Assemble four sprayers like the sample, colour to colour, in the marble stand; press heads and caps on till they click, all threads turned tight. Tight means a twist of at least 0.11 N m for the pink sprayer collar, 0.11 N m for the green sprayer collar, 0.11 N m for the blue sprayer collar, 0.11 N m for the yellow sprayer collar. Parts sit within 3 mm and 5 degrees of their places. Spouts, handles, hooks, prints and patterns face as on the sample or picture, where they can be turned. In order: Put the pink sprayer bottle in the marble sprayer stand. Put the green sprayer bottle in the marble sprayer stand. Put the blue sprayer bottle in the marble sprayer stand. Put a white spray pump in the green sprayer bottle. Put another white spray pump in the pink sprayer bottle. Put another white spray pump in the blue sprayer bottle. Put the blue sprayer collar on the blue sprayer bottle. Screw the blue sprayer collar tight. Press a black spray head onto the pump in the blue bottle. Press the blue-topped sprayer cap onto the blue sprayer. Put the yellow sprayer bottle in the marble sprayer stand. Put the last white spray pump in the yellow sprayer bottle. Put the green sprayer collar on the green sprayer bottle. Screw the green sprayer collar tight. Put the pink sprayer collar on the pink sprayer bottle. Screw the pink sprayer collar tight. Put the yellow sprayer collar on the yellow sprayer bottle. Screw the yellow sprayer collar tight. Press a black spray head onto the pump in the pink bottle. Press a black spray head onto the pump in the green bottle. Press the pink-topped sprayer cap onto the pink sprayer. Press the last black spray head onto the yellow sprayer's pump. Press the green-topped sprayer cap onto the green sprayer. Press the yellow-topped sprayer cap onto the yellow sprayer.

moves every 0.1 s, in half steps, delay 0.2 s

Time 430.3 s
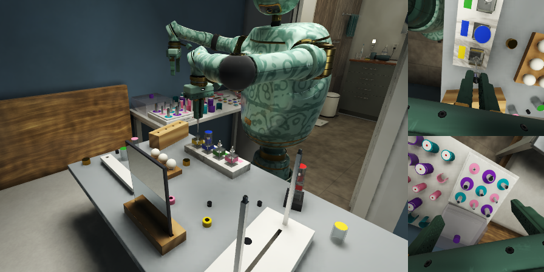C523 R460556592500600500488500401110e517517634 L495580475500600500423500436011e520523407

L500540500
L502552500
L502550500
L502540500
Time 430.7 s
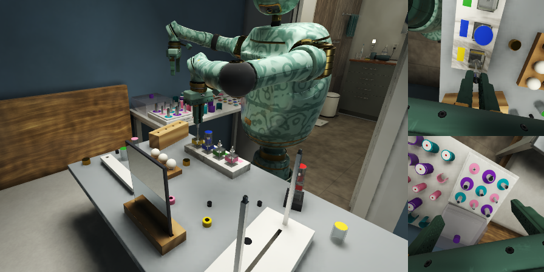C523 R460556592500600500488500401110e517517634 L495588475500600501423501436011e521531407

L500528500
L500518500
L502512500
L500506500
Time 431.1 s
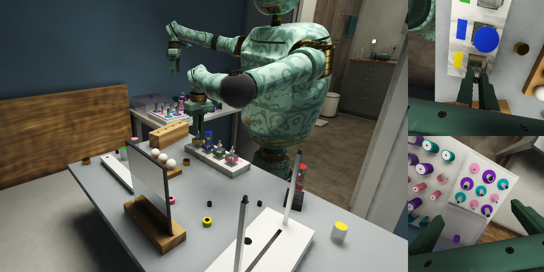C523 R460556592500600500488500401110e517517634 L495595475500600501423501436011e522535407

L500502500
hold
hold
L502502500500500500515
hold
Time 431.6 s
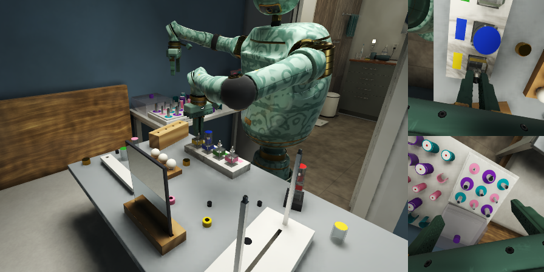C523 R460556592500600500488500401110e517517634 L495597475500600501423501436011e522536407

hold
L500500500
L500484500
L500460500
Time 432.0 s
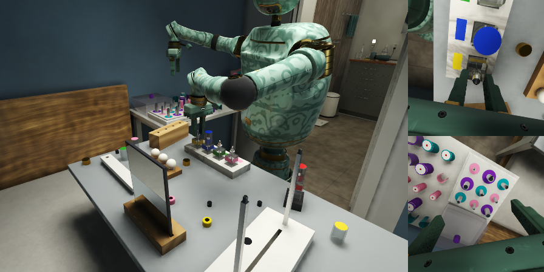C523 R460556592500600500488500401110e517517634 L495597475500600501423501436026e522537407

L502448492e499470490
L501452478
L502458454
L502454426500498500500
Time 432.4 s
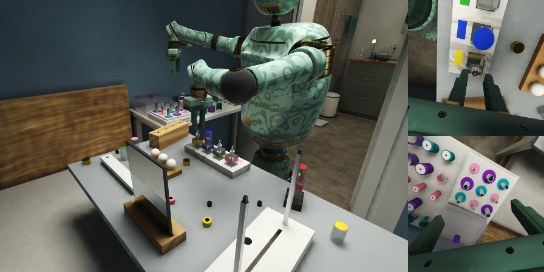C523 R460556592500600500488500401110e517517634 L495589474500600501423501436026e522532406

L505454410
L509456401498498500500
L511460399
L513462399
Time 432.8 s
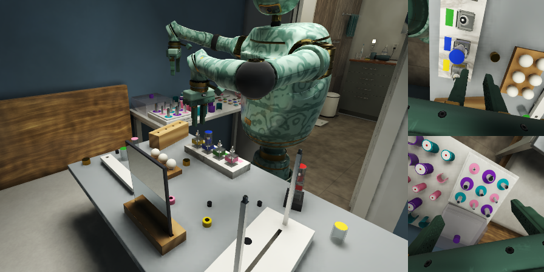C523 R460556592500600500488500401110e517517634 L496579457499600501424500436026e530525395

L517464401500498498500
L521466399
L525468399e576494460
L529470398498498500500
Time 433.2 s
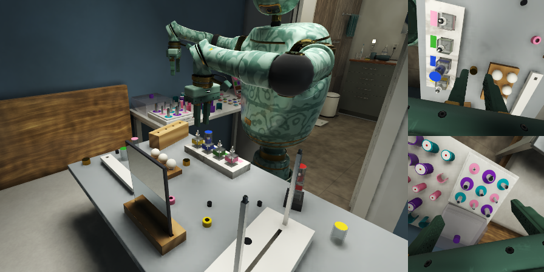C523 R460556592500600500488500401110e517517634 L499571435499600501424501435026e545520382

L531472400
L535474400
L539476402498498498500
L541478402
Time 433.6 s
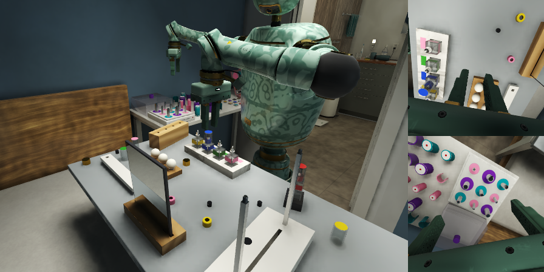C523 R460556592500600500488500401110e517517634 L507564410499600501425500434026e568518372

L545482403
L551486403500498500500
L553490407
L557492409498498498500
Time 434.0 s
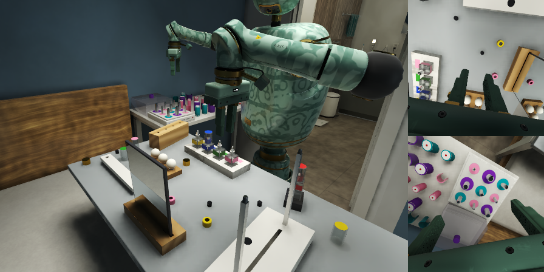C523 R460556592500600500488500401110e517517634 L515560392499600501425500433026e581518370

L559498413498498498500
L561502413
L566508416498498500500
L570514418
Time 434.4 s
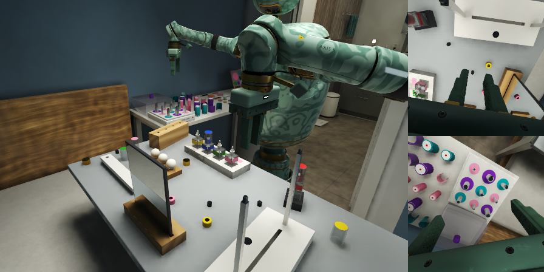C523 R460556592500600500488500401110e517517634 L528559372500600501426500432026e597518371

L570522422
L570530426
L570538432500498498500
L569548438e541508514
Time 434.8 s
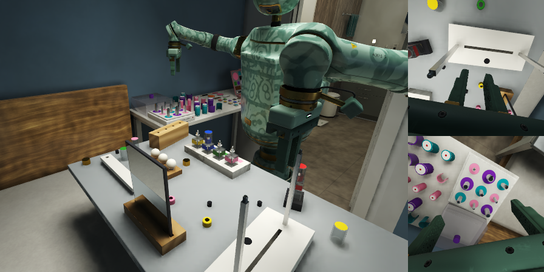C523 R460556592500600500488500401110e517517634 L543563354500600501427500432026e611518374

L563560445498498500500
L555572451
L548582459
L538588470
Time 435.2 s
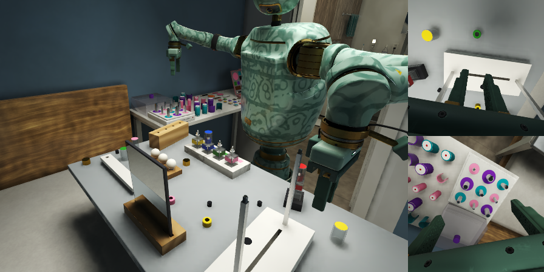C523 R460556592500600500488500401110e517517634 L558575341500600501428501431026e619519377

L529594478498498500500
L517596487
L508584494
L502560498
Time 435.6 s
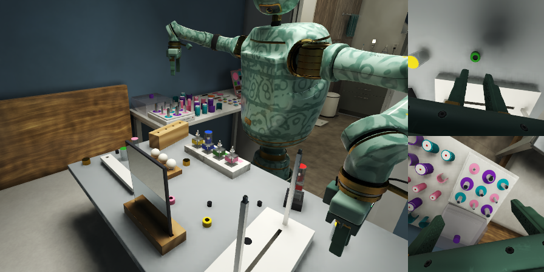C523 R460556592500600500488500401110e517517634 L566598334500600501429500430026e620520377

L500532500
hold
hold
hold
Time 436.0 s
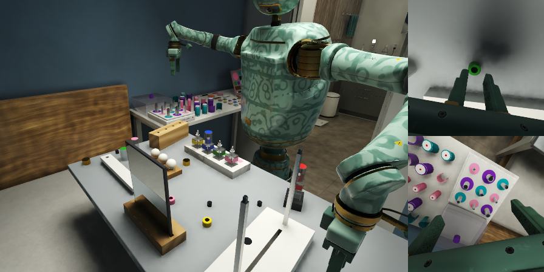C523 R460556592500600500488500401110e517517634 L567607334500600500429500430026e617521376

L498500500
L500510502500500500518
L500528506
L500540506
L500540502
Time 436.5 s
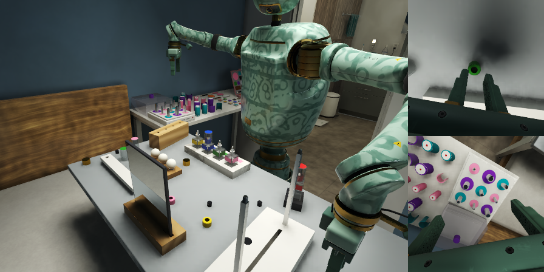C523 R460556592500600500488500401110e517517634 L567608334500600500429500430044e616521375

L500530500
L500520500
L502510500
hold
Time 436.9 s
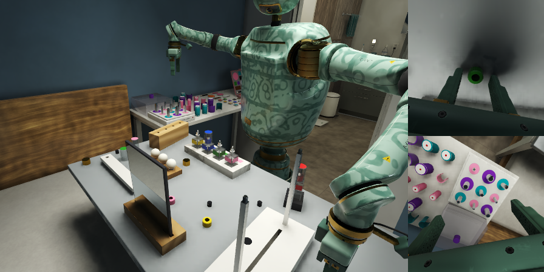C523 R460556592500600500488500401110e517517634 L567616335500600500429500430044e612522374

hold
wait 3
L498500502
hold
hold
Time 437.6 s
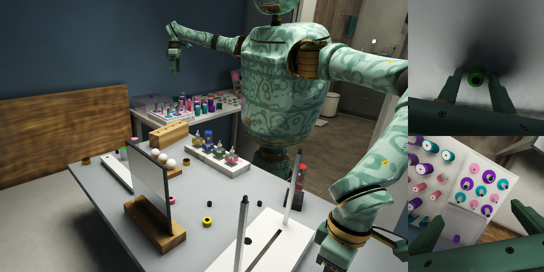C523 R460556592500600500488500401110e517517634 L567617335500600500429500430044e612522374

hold
L502498500
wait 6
Re500502500 Le494492498
hold
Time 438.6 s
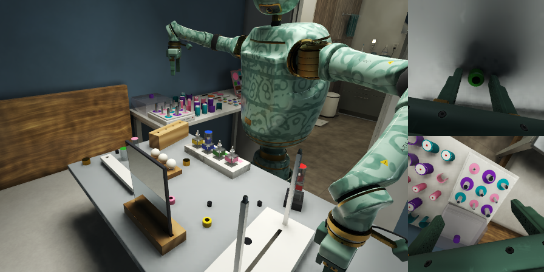C523 R460556592500600500488500401110e517517634 L567617335500600500429500430044e612522374

Re500502500 Le494492498
L500500500
Re498500500 Le494492498
hold
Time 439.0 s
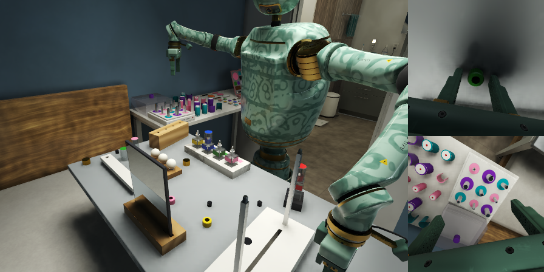C523 R460556592500600500488500401110e517517634 L567617335500600500429500430044e611520374

Re500502500 Le494490498
hold
Re498500500 Le494492498
hold
